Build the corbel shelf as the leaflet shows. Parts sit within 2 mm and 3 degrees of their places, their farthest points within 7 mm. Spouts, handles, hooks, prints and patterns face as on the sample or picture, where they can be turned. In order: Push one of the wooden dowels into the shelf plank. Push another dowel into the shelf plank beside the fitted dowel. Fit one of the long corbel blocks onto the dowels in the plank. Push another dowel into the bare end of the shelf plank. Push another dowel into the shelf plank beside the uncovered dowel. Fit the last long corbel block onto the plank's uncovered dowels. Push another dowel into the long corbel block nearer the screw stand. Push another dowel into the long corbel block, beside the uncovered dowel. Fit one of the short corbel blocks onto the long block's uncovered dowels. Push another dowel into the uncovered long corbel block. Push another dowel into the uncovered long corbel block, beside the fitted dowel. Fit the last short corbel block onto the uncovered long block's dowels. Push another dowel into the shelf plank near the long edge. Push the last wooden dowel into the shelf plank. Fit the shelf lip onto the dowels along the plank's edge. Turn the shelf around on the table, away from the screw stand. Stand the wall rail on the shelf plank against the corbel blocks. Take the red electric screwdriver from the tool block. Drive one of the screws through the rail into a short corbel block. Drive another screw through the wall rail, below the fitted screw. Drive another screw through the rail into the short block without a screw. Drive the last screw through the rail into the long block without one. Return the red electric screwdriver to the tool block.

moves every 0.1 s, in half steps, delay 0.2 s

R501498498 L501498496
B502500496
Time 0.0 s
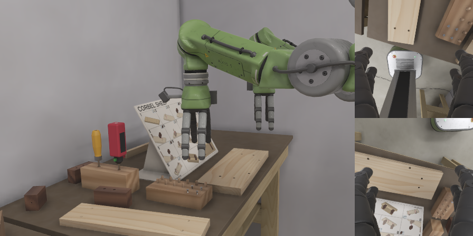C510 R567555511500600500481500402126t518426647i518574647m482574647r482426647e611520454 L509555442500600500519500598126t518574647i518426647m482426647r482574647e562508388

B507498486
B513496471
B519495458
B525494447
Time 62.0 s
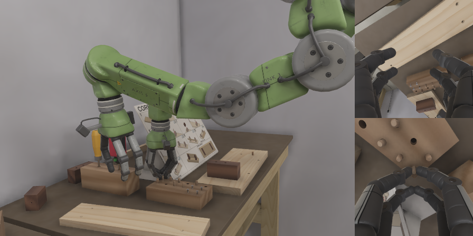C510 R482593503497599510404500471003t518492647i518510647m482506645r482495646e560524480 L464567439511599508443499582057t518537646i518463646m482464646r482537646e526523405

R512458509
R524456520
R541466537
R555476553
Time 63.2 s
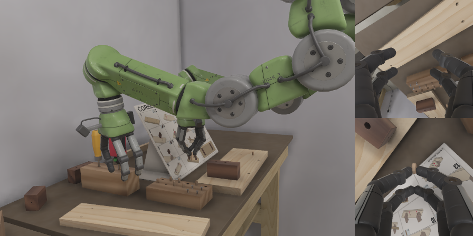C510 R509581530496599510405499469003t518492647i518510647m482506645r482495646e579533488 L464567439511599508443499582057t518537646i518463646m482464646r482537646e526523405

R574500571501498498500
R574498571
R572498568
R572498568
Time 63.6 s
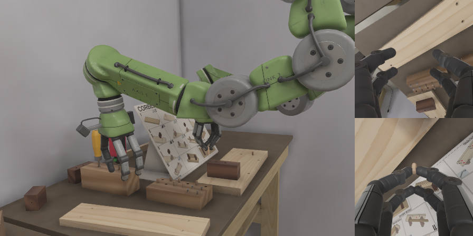C510 R523582544496599509405499468003t518492647i518510647m482506645r482495646e586534492 L464567439511599508443499582057t518537646i518463646m482464646r482537646e526523405

R572498570503498499500
R572498570
R571498568
R571502568
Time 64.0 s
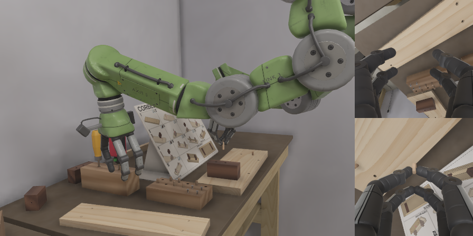C510 R540582561496599510406500467003t518492647i518510647m482506645r482495646e592534498 L464567439511599508443499582057t518537646i518463646m482464646r482537646e526523405

R562512558500498500500
R549522546
R534532530
R518536515
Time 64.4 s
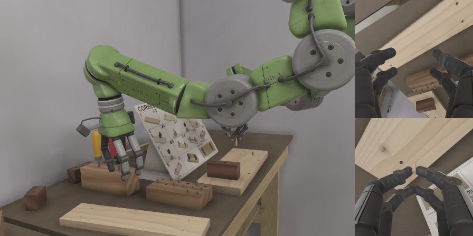C510 R553582574496599510406500467003t518492647i518510647m482506645r482495646e596533504 L464567439511599508443499582057t518537646i518463646m482464646r482537646e526523405

R509532505
R502520501
R501510498
hold
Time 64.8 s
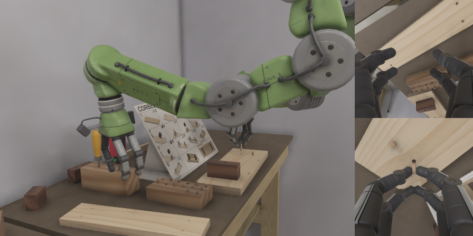C510 R560590581496599509406500466003t518492647i518510647m482506645r482495646e598533506 L464567439511599508443499582057t518537646i518463646m482464646r482537646e526523405

hold
hold
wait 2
R500498496
hold
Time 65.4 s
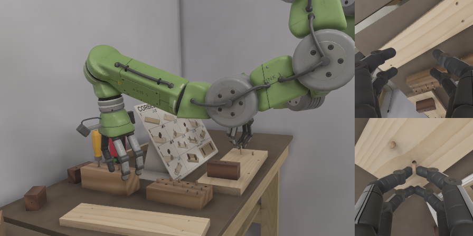C510 R559592581496599510406500466003t518492647i518510647m482506645r482495646e598534506 L464567439511599508443499582057t518537646i518463646m482464646r482537646e526523405

hold
R501498498
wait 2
R503502499
R502504501
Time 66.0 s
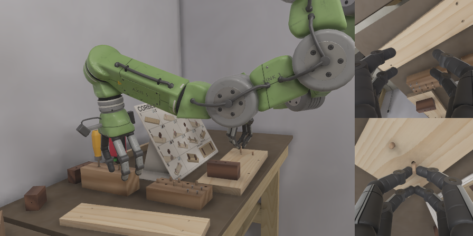C510 R559592580496599510406500466003t518492647i518510647m482506645r482495646e598534506 L464567439511599508443499582057t518537646i518463646m482464646r482537646e526523405

R502504501
R501504498
R501506496
R501506498
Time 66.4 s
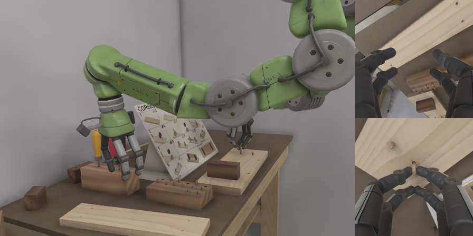C510 R559593581496599510406500466003t518492647i518510647m482506645r482495646e598534506 L464567439511599508443499582057t518537646i518463646m482464646r482537646e526523405

hold
hold
R501504498t500515492i500477488m500482490r500519490
R501508498t500518491i500474486m500478487r500523487
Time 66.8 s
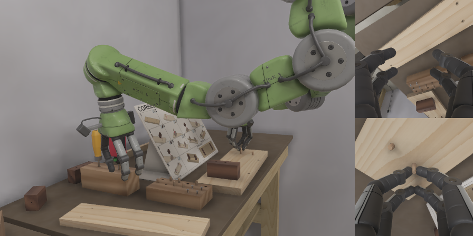C510 R559594580496599510406500466003t518492647i518510647m482506645r482495646e598534506 L464567439511599508443499582057t518537646i518463646m482464646r482537646e526523405

Rt500506497i500491496m500492496r500508496
R501504498t500499500i500501500m500501500r500499500
R501496498t500498500i500502500m500502500r500498500
R501486498t500498500i500502500m500502500r500498500
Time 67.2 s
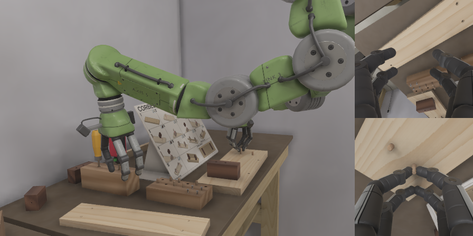C510 R559594580496599510406500466003t518492647i518510647m482506645r482495645e598534506 L464567439511599508443499582057t518537646i518463646m482464646r482537646e526523405

R501478498t500498500i500502500m500502500r500497500
R501480496t500495500i500504500m500504500r500494500
R501488496t500496500i500502500m500505501r500494501
R501494498r500495501
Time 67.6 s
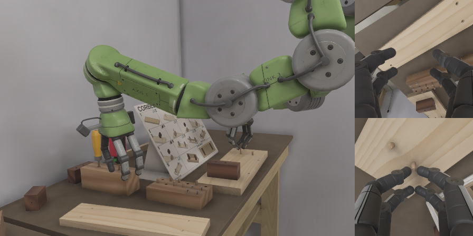C510 R559592580496599510406500466008t518489647i518513647m482509645r482492646e598534506 L464567439511599508443499582057t518537646i518463646m482464646r482537646e526523405

Rm500503501
Rt500504500i500497500m500498501r500502501
Rt500506500i500495500m500496500r500505500
Ri500495500m500495500
Rt500506500i500495500m500494500r500506500
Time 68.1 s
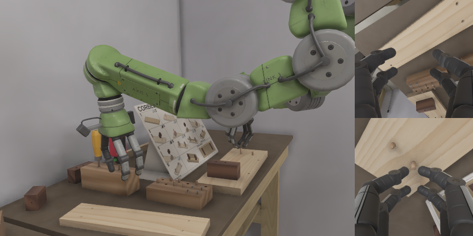C510 R559591580496599510406500466012t518486647i518514647m482513647r482487647e598534506 L464567439511599508443499582057t518537646i518463646m482464646r482537646e526523405

Rt500506500i500495500m500495500r500505500
Ri500495500m500495500r500504500
R501500498t500507497i500490496m500490496r500510496
R501508498t501524485i500466478m500466478r500534477
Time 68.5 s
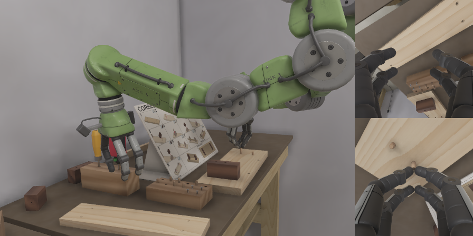C510 R559591580496599510406500466000t518493647i518509647m482508647r482493647e598534506 L464567439511599508443499582057t518537646i518463646m482464646r482537646e526523405

R501516498t500517491i500476487m500476487r500525487
R503520499t500513493i500480489m500481489r500520489
R501526498t500508496i500487494m500487494r500513494
R501528498t500505498i500490496m500491496r500510496
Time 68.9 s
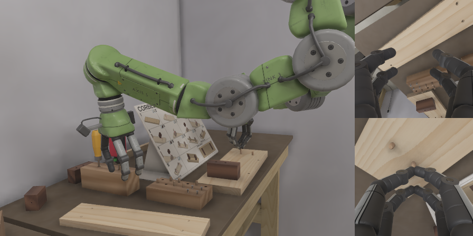C510 R559592580496599510406500466000t518497646i518506646m482505646r482495646e598534506 L464567439511599508443499582057t518537646i518463646m482464646r482537646e526523405

R501528496
R503524497
R501524496
R501524496
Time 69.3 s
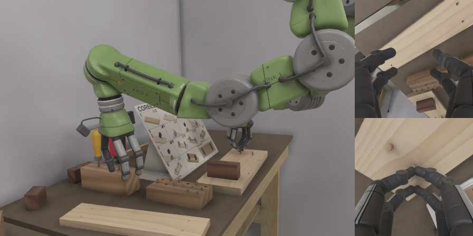C510 R559594580496599510406500466000t518497645i518508647m482506647r482494647e597534506 L464567439511599509443499582057t518537646i518463646m482464646r482537646e526523405

hold
R501520496i500490496r500510496 L499500502t500497500i500503500m500503500r500497500
R501500496t500496501i500499498m500500498r500500498 L497500492498498499500t500495500i500505500m500504500r500495500
R501478496t500479502i500516500m500518500r500482500 L494498481498494499500t500499500i500501500m500501500r500499500
R503460497t500469501i500528500m500529500r500470500 L490498460500488500500t500487497i500519496m500519496r500481496
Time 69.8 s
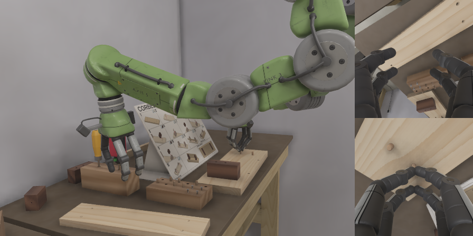C510 R559594580496599510406500466000t518497645i518508647m482506647r482494647e597534507 L464567439511599509443499582057t518536646i518464646m482464646r482537646e526523405

R504448495504496501500t500472500i500528500m500529500r500471500 L484496436499484502500t500499500i500501500m500502500r500498500
R505434491504492501500i500518500m500519500 L479496415499478502500t500488498i500516497m500516497r500484497
R504420491502490501500 L477498403500474500500t500505502i500493502m500493502r500507502
R504418491502488501500i500503500 L473500402500472500500t500504501
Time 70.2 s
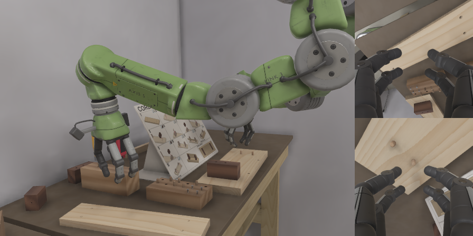C510 R559588580496599510406500465044t518469647i518529647m482529647r482471647e598534505 L461567431510599508437500577036t518527645i518475645m482475645r482525645e526523402

R503428493502486501500 L471500403497472501500
R501446496502488501500 L470500405497474501500
R501466496 L471500403500474500500m500498500
R501482496500498500500 L471498401500472500500
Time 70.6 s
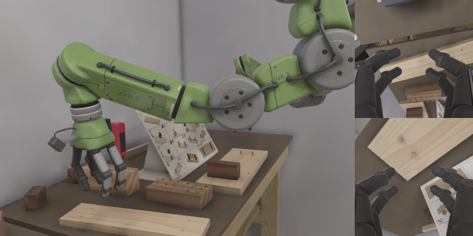C510 R560571578494599512410500457057t518463647i518536647m482537647r482463646e598531505 L455567410508599511422500563046t518531647i518470646m482470647r482530646e525522397

L473498402497472501500
L473498402497472501500
L474498405500474500500
L476498416500478500500
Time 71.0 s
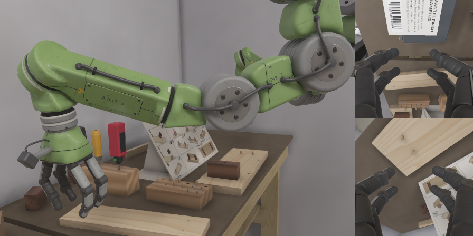C510 R560567578493599513411500454058t518463647i518537647m482537647r482463646e598529505 L448567389506599512411500545047t518532647i518469647m482468647r482532647e520522390

L481498431499480502500
L486498452497486501500
L494498472498492499500
L499498487
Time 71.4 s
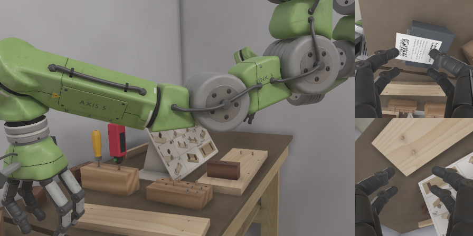C510 R560567578494599513411500454058t518463647i518537647m482537647r482463646e598529505 L443567372504599514405500531047t518532647i518469647m482468647r482532647e513520383

L501498496499498502500
hold
hold
hold
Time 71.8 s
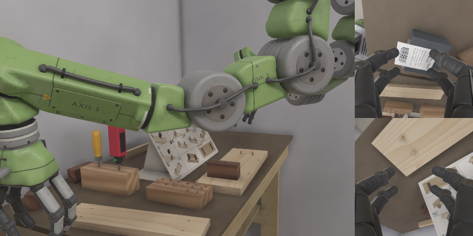C510 R560567578494599513411500454058t518463647i518537647m482537647r482463646e598529505 L442567367504599513403500525047t518532647i518469647m482468647r482532647e512520381

hold
R504500501
hold
hold
hold
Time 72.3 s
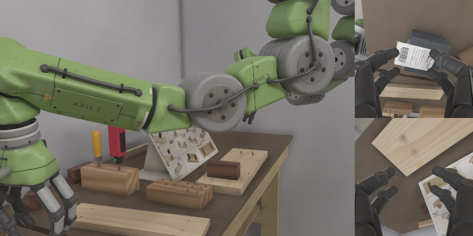C510 R560567578494599513411500454058t518463647i518537647m482537647r482463646e598529505 L442567367503599513403500525047t518532647i518469647m482468647r482532647e512520382

B502499498
B509496492
B518492483
B527487474
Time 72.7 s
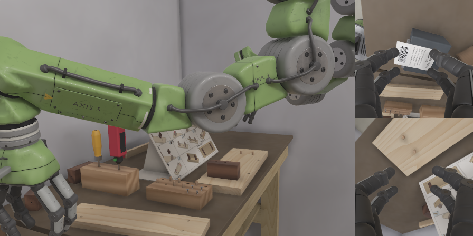C510 R561566579494599513411500454058t518463647i518537647m482537647r482463646e598529506 L441567368503599513403500525047t518532647i518469647m482468647r482532647e512520382

B535483467
B542479461
B547477456
B550475453
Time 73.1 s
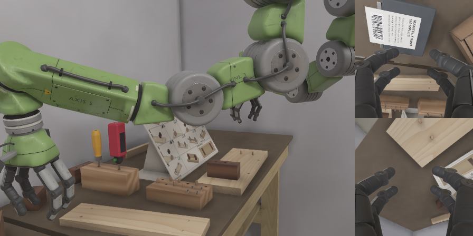C510 R569566594495599513408500462058t518463647i518537647m482537647r482463646e600529517 L433567394504599513406500533047t518532647i518469647m482468647r482532647e505520400

B551475452
B550475452
B549475452
B546477456
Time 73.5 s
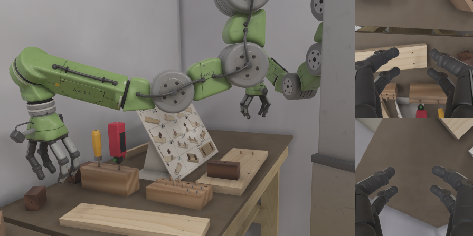C510 R586567620497599514403500476058t518463647i518537647m482537647r482463646e606529538 L423567442506599512411500546047t518532647i518469647m482468647r482532647e495520435

B541480462
B534484468
B525487475
B517492483
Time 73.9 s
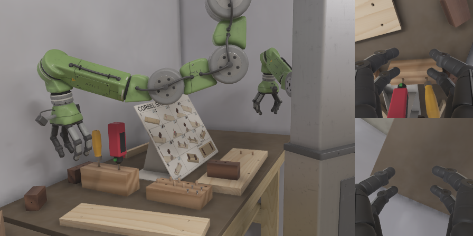C510 R605567641498599514401500488058t518463647i518537647m482537647r482463646e614529557 L420567485508599511418500557047t518532647i518469647m482468647r482532647e491520470

B508497493
hold
hold
hold
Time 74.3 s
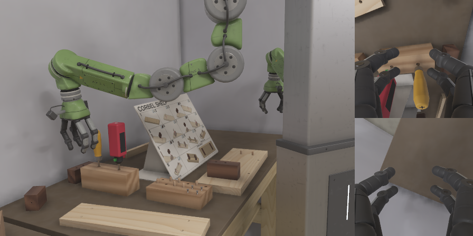C510 R612567647499599514400500492058t518463647i518537647m482537647r482463646e619530564 L421567498508599510420500561047t518532647i518469647m482468647r482532647e491520484

hold
hold
hold
hold
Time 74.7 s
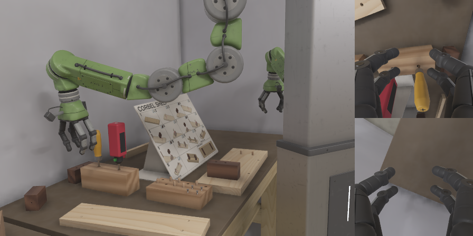C510 R611566646499599514400500492058t518463647i518537647m482537647r482463646e618529564 L420567497508599511420500561047t518532647i518469647m482468647r482532647e491520483

hold
hold
L494490504
L485480516499500502500
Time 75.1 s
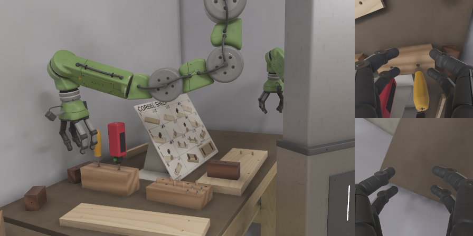C510 R612567646499599514400500492058t518463647i518537647m482537647r482463646e618529564 L421567497508599511420500561047t518532647i518469647m482468647r482532647e491520484

L476464529497500503500
L467452541494500504500
L461438558485498505500
L463442576476498506500
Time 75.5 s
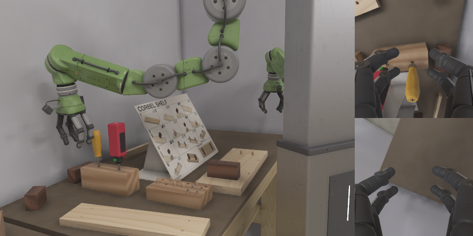C510 R611567646499599514400500492058t518463647i518537647m482537647r482463646e618529564 L416562502507599509420500560047t518532647i518469647m482468647r482532647e488517485

L470480589475494510500
L485528597479490516500
L508560591485492516500
L527574581492496514500
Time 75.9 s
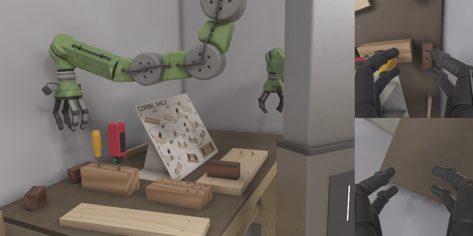C510 R611567646499599514400500492058t518463647i518537647m482537647r482463646e618529564 L408555519502600493418505557047t518532647i518469647m482468647r482532647e479509497

L523584569491494512500
L507588556488492508500
L498584533492494505500
L496572511
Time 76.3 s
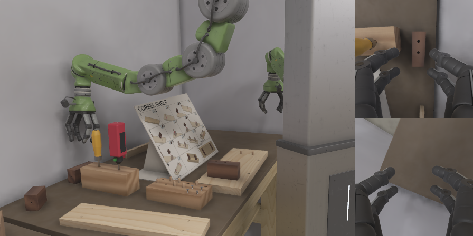C510 R612567646499599514400500492058t518463647i518537647m482537647r482463646e618529564 L411571536493598484415503553048t518532647i518469647m482468647r482532647e482517507

L499548497
L500524494
L502508494501500503500
hold
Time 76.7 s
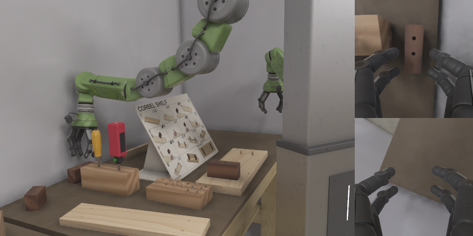C510 R611567646499599514400500492058t518463647i518537647m482537647r482463646e618529564 L410585539493598480414504551048t518532647i518469647m482468647r482532647e481520511

hold
hold
hold
L503498499
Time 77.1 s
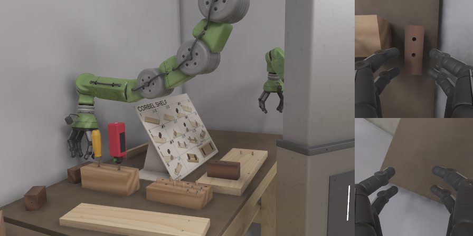C510 R612567646499599514400500492058t518463647i518537647m482537647r482463646e618529564 L410585538492598481414503551048t518532647i518468647m482468647r482532647e481520510

L503500499
L503504499
L503510499
L501518498
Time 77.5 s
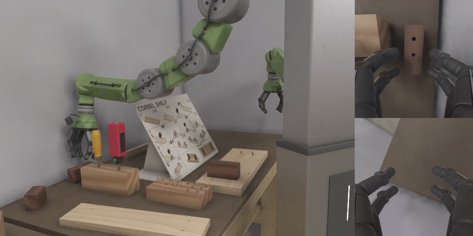C510 R611567646499599514400500492058t518463647i518537647m482537647r482463646e618529564 L410586538492598481414503551048t518532647i518469647m482468647r482532647e482520510

L501524496
L501530496
L501530496
L501526496
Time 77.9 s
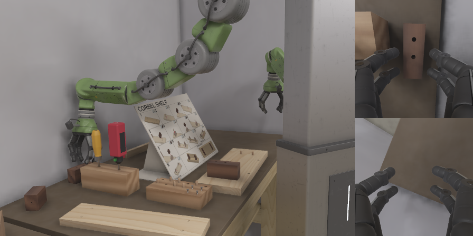C510 R611567646499599514400500492058t518463647i518537647m482537647r482463646e618529564 L410590538492598481414503551048t518532647i518469647m482468647r482532647e481521510

L501518496
L501512498
L501506498
hold
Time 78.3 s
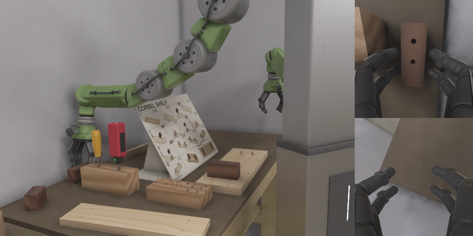C510 R611567646499599514400500492058t518463647i518537647m482537647r482463646e618529564 L410596538492598481414503551048t518532647i518469647m482468647r482532647e481522511

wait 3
Lt500497500i500503500m500503500r500497500
Lt500495500i500505500m500505500r500495500
Lt500495500m500505500
Lt500495500i500505500m500505500r500495500
